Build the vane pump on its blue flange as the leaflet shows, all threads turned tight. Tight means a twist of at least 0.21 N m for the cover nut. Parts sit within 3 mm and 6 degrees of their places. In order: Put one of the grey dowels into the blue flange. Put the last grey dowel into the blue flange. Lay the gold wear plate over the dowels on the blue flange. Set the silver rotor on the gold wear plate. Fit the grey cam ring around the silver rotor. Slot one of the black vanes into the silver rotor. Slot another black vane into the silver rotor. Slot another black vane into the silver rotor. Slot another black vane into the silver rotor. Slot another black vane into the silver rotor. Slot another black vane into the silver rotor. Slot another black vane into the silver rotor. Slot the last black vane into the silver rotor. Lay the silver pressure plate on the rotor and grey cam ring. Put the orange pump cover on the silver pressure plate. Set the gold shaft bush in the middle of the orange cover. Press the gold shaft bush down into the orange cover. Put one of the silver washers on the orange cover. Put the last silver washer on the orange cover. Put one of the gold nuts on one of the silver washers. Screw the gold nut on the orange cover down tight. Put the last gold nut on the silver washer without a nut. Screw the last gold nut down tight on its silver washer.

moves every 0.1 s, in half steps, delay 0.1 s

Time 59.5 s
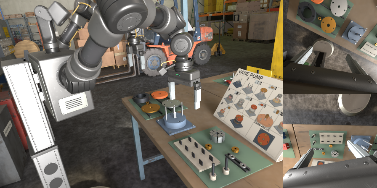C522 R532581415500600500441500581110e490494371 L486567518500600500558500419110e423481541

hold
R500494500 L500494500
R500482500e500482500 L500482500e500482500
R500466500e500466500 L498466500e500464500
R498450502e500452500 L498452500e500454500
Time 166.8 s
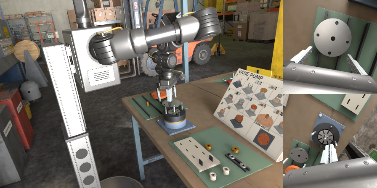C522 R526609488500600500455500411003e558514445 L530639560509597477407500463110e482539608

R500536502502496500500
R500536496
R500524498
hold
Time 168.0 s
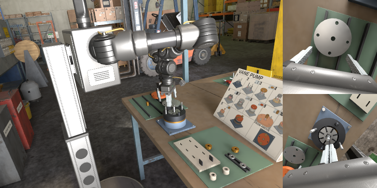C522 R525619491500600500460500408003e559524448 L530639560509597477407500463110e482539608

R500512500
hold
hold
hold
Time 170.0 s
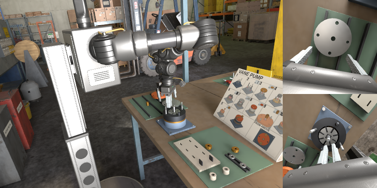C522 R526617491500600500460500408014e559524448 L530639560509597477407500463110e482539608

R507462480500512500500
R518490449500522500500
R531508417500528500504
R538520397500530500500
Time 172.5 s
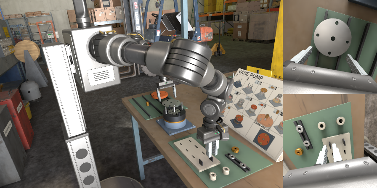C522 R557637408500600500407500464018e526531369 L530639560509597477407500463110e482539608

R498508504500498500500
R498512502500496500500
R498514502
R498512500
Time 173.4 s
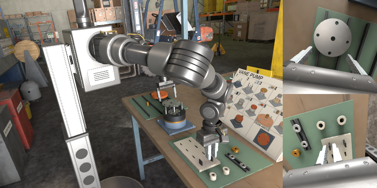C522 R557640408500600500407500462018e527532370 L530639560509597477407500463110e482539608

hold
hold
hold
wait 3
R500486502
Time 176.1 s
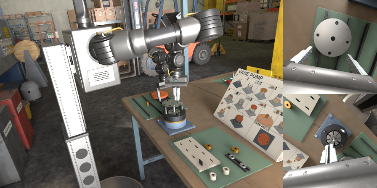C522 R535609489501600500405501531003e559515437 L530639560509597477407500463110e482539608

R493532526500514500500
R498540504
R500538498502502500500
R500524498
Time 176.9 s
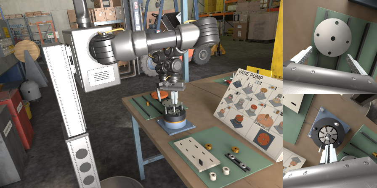C522 R534617495500600500408500539003e559523446 L530639560509597477407500463110e482539608

R500506498
R498512500
R498516500
R500514500
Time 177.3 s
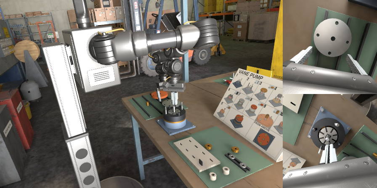C522 R534618495500600500408500539003e559524446 L530639560509597477407500463110e482539608

R500514500
R498512500e500504504
hold
hold
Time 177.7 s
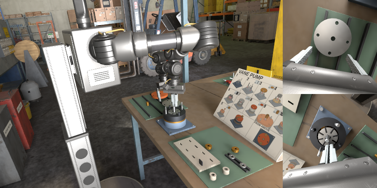C522 R534621495500600500408500539003e559526447 L530639560509597477407500463110e482539608

R500500500
hold
hold
R500508500
R500518500
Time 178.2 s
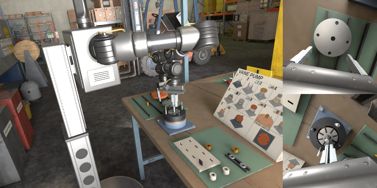C522 R534621495500600500408500539003e559525447 L530639560509597477407500463110e482539608

R500524500
R500522500
R498514500
R498506500500500500511
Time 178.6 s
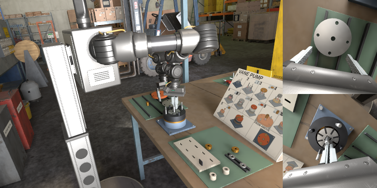C522 R534625494500600500408500539003e559529447 L530639560509597477407500463110e482539608

hold
hold
hold
hold
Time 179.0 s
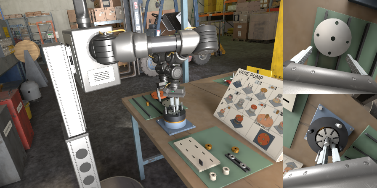C522 R534626495500600500408500539014e559529447 L530639560509597477407500463110e482539608

hold
R500482500
R500462500
R500436500
R500424498
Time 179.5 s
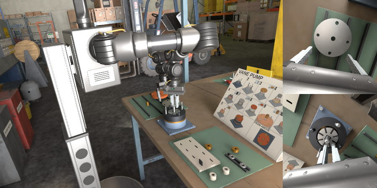C522 R534621495500600500408500539014e559527447 L530639560509597477407500463110e482539608

R500434490500494500500e497446484
R501462476500486500500e499464470
R506490442500478502500e498490438
R514508408500474500504e496506406
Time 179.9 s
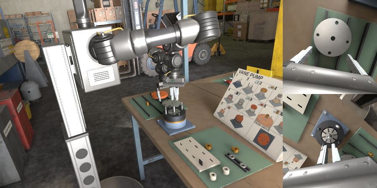C522 R534610491500600501406500534014e559517443 L530639560509597477407500463110e482539608

R514520388498472500500e493516386
R515524384500474500500e481520381
R513526386500476500500
R512526388500478500500
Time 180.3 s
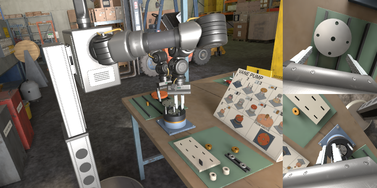C522 R537615467500600501401500514018e555521415 L530639560509597477407500463110e482539609

R512528388498480500500
R514530388498480500500
R514532388500480500500e437520385
R513532386500478500500
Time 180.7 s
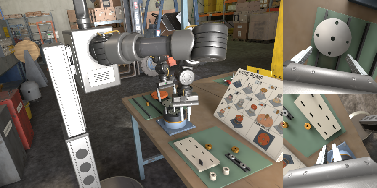C522 R540620447500600500400500501018e548525395 L530639560509597477407500463110e482539609

R514532390500478498500
R512534390498478498500
R512534390500476500500
R514536390500474500500
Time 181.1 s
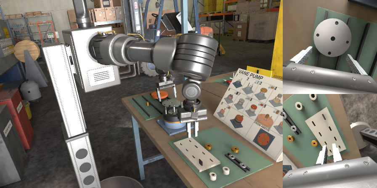C522 R542627424500600500401500486018e532529374 L530639560509597477407500463110e482539608

R514538400500474500500
R511538414498472498500
R506532444498478498500
R503522476500486498500
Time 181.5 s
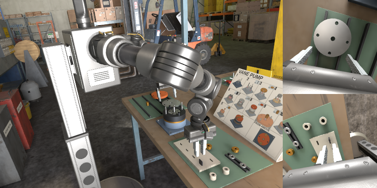C522 R545635404500600500406500467018e517531362 L530639560509597477407500463110e482539608

R500512496500494500500
hold
hold
hold
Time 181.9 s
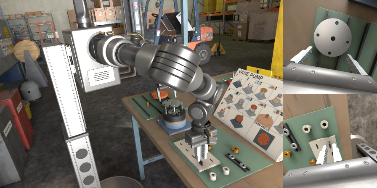C522 R545637403500600500407500464018e517532362 L530639560509597477407500463110e482539608

R500504500500498500500
R500510502
R500514502500498500500
R502514502
R500510500
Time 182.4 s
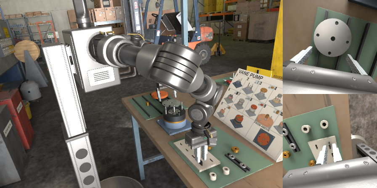C522 R545639404500600500407500463018e518532363 L530639560509597477407500463110e482539608

R500504500
hold
hold
R500498500500500500482
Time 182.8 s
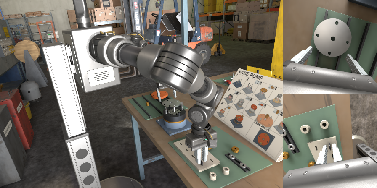C522 R545640403500600500407500463018e519532363 L530639560509597477407500463110e482539608

hold
hold
hold
hold
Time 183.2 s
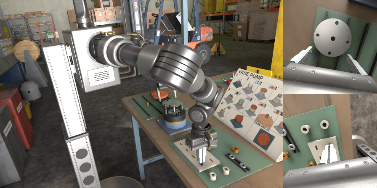C522 R545640403500600500407500463003e519532363 L530639560509597477407500463110e482539608

hold
R500486502
R498472504
R495464520
R492462538
R489460568
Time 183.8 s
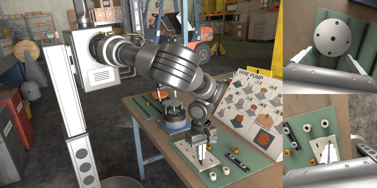C522 R545636405500600500407500463003e518531362 L530639560509597477407500463110e482539608

R484458591
R482458603
R482458605
R480462605e581484581
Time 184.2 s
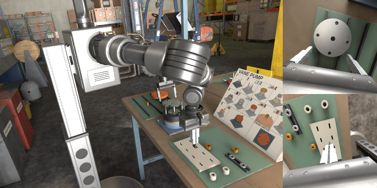C522 R542627421501600500407501463003e527530369 L530639560509597477407500463110e482539608

R480462607
R480464605
R482466605
R480468607e567468625
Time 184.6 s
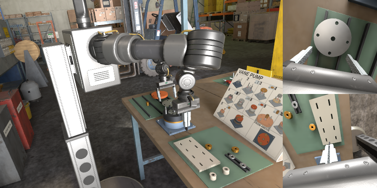C522 R538620442500600500407500463003e543527387 L530639560509597477407500463110e482539608

R480468607e559450630
R480468609
R480470609
R480474607
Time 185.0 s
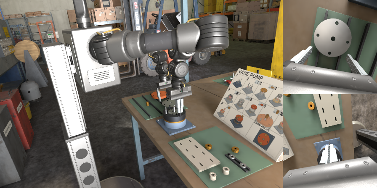C522 R535613464500600500407500463003e555519413 L530639560509597477407500463110e482539608

R482476607
R482482603e505480616
R482494591e500488602
R488514562
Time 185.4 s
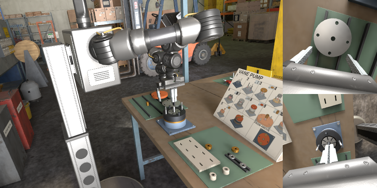C522 R531608486500600500407500463003e559515438 L530639560509597477407500463110e482539608

R495532532
R500542508
R500538500
R500524498
